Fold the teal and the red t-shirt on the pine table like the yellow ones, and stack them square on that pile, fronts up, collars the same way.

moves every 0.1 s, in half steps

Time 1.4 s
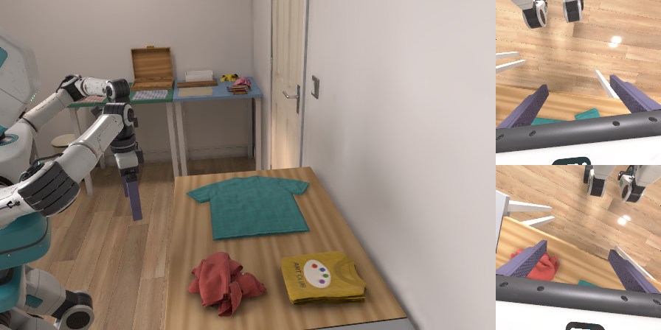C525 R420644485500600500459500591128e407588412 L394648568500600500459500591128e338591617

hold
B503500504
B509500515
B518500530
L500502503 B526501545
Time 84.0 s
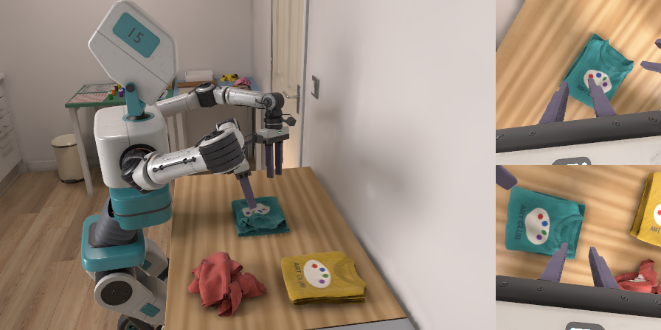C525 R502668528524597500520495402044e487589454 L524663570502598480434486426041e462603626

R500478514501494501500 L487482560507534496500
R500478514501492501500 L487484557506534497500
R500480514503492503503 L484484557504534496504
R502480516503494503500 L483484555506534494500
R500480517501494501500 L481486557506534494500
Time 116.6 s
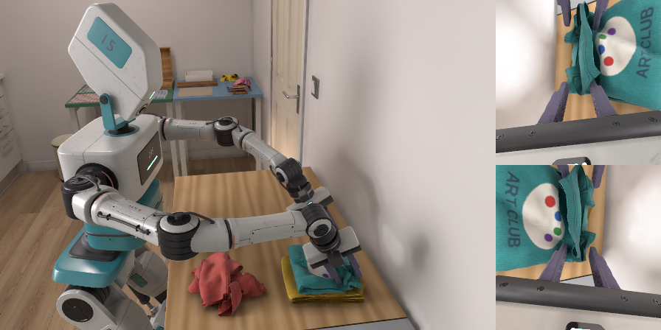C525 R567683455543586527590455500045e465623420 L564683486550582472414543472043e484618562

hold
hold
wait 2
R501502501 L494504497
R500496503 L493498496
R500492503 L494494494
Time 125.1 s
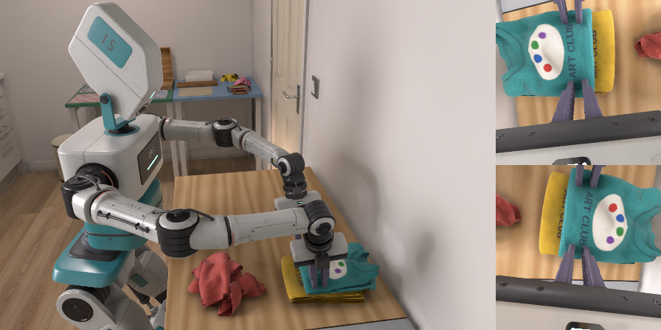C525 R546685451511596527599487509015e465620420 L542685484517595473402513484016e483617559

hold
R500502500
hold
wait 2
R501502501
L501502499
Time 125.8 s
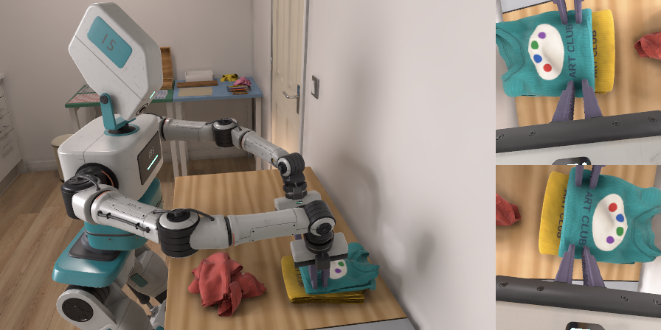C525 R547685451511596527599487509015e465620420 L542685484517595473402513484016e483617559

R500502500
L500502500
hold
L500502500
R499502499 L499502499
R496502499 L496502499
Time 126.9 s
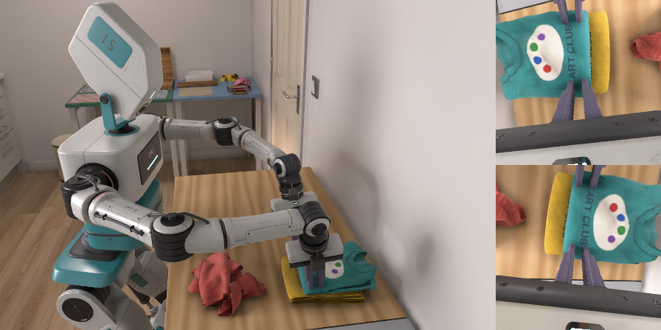C525 R543685450511596527599486509015e463620417 L539685483517595473402513484016e483617561

R490502496 L487502496
R489500497 L490500496
R489500497 L490500496
R491500497 L491500497
R493502499 L493500499
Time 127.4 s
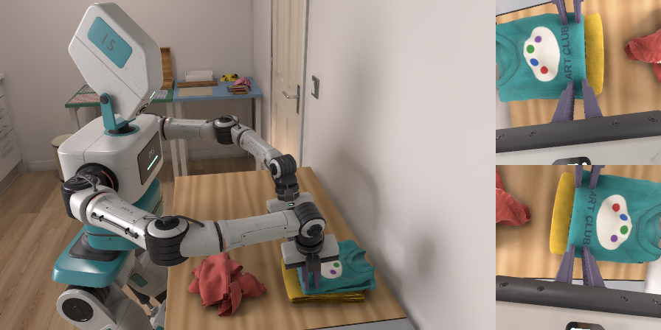C525 R541685449511596527599486509015e460620414 L537685482517595473402513484016e483616562

L496500499
R496500499
hold
R500500500
hold
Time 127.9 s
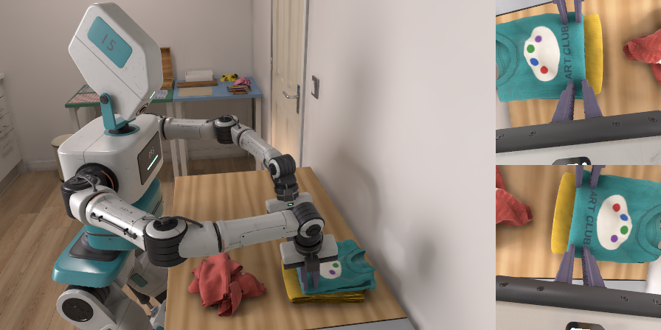C525 R540685449511596527599486509015e460620413 L536685482517595473402513484016e484616562

hold
R500502500
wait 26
R500492500500498500503 L499492501499500499500
R499484501500498500506 L499484501500500497505
R499482501500500497500 L500482503
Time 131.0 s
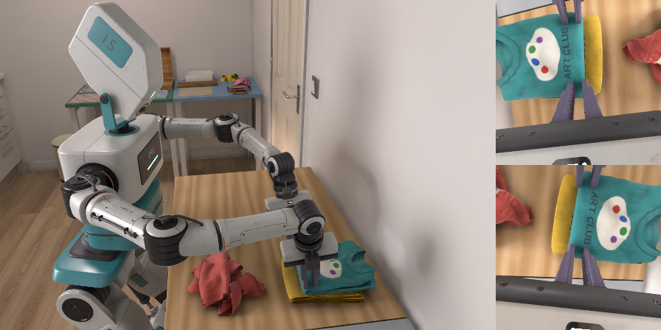C525 R540683449511596527599486509019e460620413 L536683482518595473402514484016e484615564

R499486501500502497512 L500488500500498497512
R497492500 L500494500500498497500
R494498500500500497511 L499498501500500497523
R492502500501500496500 L496500501501500496500
R487502499501502496504 L493502502501498496503
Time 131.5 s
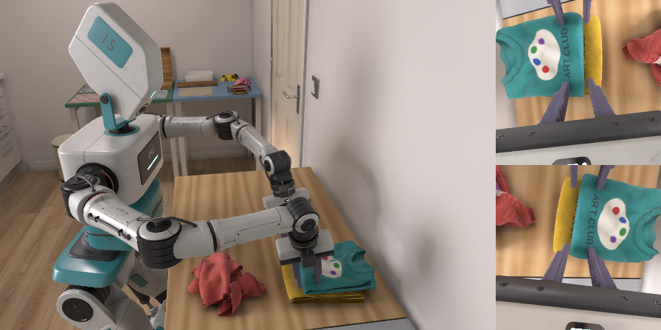C525 R538682449514595527598483508043e457619410 L535682482521594474403517483042e484613565

R490502499 L494502500500498497500
R494504500500500497500 L497502500
R497508500 L500506500
R499512499 L500512500
R500514500 L500516500
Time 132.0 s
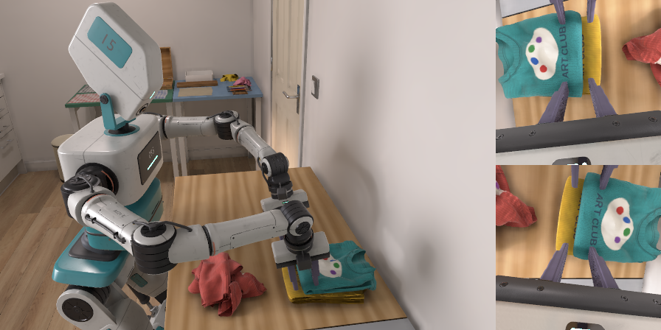C525 R537684449516595527598482508042e455620407 L535684482522594474403518482042e484613566

R501514501 L500516500
R500510500
hold
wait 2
L500502500
R501502501
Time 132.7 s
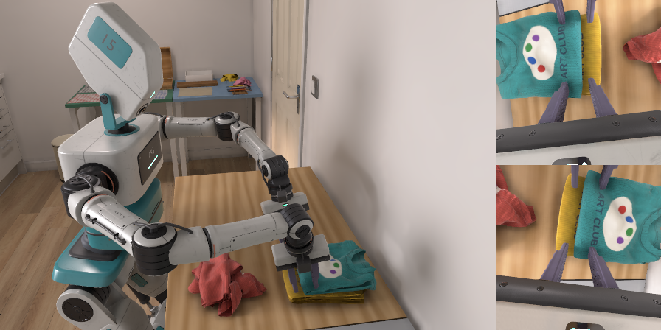C525 R537686449516595527598481508042e455621407 L535685482522594474403518482042e484614566

R501504501 L501504499
R500506503 L501504499
R501506501 L501506499
R501506501
R501504501500500500495 L501504499501500499496
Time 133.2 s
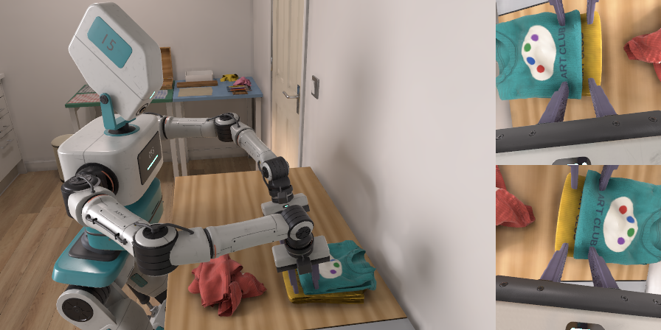C525 R538687450516595527598482508042e456621408 L535686482522594474403518482042e484615565

R501504501 L503502500
R504504501500500500491 L504500499500500500492
R507502501 L506500500
R507502501500500500487 L504502501500500500495
R504502501 L504502501
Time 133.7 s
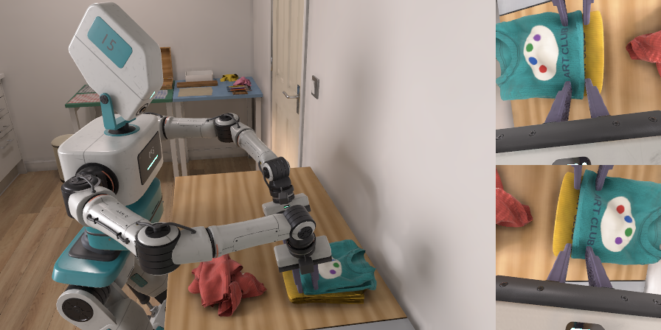C525 R539687450516595527598482508030e456621409 L536687482523594474403519482029e484615565

R501502501501500501495 L506502500500500500496
R504504501 L506504500
R504504501500500500495 L503504500499500501496
R504504501 L504502501
R503506500500500500494 L506504500500500500495
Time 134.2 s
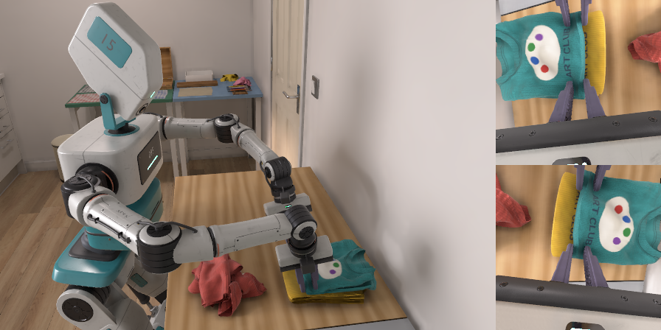C525 R540687450516595527598481508018e457622410 L537686482523594474403518482017e484616564

R504504501 L506504500
R504506501500500500491 L503504500500500500491
R503504500500500500491 L503504500500500500491
R501508499500500503494 L503506500500500500495
R501508499500500503494 L503506500500500500495
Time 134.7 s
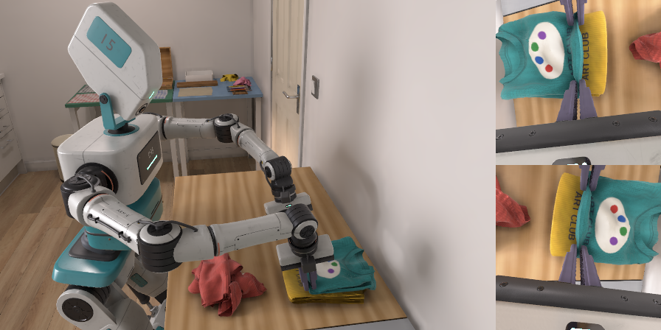C525 R540686450516595528598481508008e458621410 L538686482523594474403519482006e484615564

R500508500
hold
L500506500
R500506500
hold
hold
R501506499500500500500 L500506500
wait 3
R499500499 L499498501500500503500
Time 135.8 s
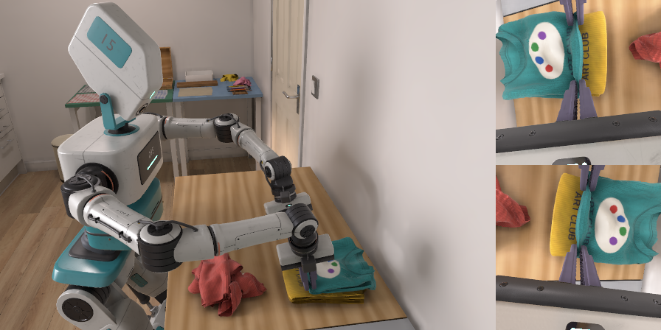C525 R540686450516595528598481508008e458621410 L538686482523594474403519482006e484615564

R499494499 L497492500
R496490499 L497490500
R496490499 L494488500501500501500
R496492499 L492490500
R494496497 L493496499
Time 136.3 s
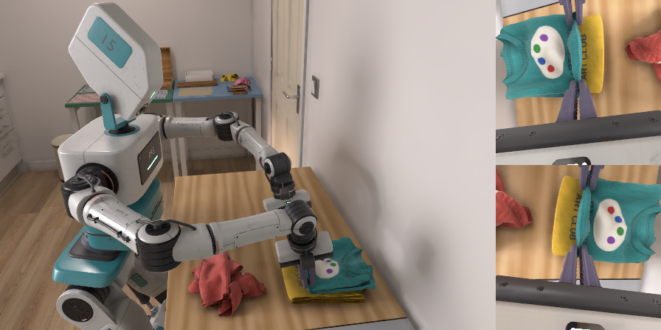C525 R539684450516595528598482508007e457620409 L536683482522594474403518482006e484614564

R491498497500500503500 L493498499500500503500
R490500499 L489500497
R487500499 L486502497500500503500
R484500496499498504500 L484500499500500503500
R484500496 L483500497499502504500
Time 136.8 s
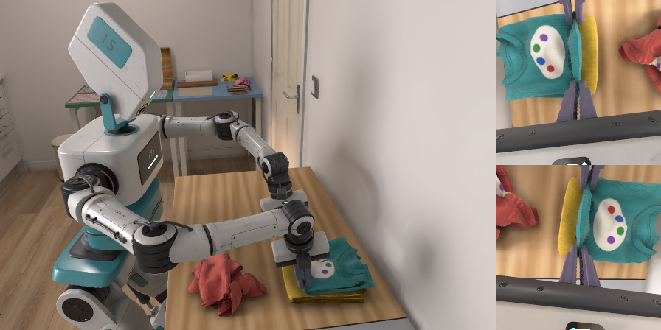C525 R536683449513595527598484509007e456620408 L533683482519595474403515483006e484613565

R486502497499498504500 L484500496499502504500
R484502496500500506500 L484502496500502506500
R486500497500500506500 L486502497500502506500
R489502497499498507500 L489502497500502506500
R491502497499498507500 L491502497500502506500
